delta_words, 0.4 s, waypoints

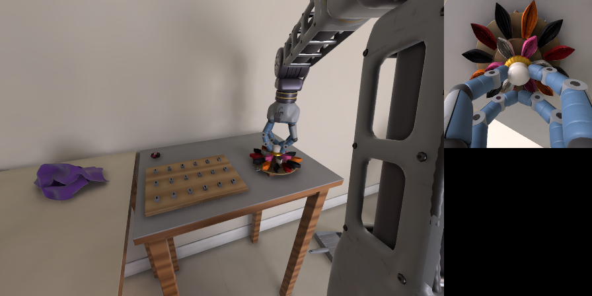R 188 276 536, 1 100 1, -90 0 45, 20, tips 18 -17 146, 18 19 146, -18 5 142, -18 -6 142. Base. Head -19 28. Camera 344, 0 47 88, 100 0 0

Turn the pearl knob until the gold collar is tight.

R right 9 up 1 near 12 cw 54 close 15t500518493i500473489m500488494r500512494 B500500500
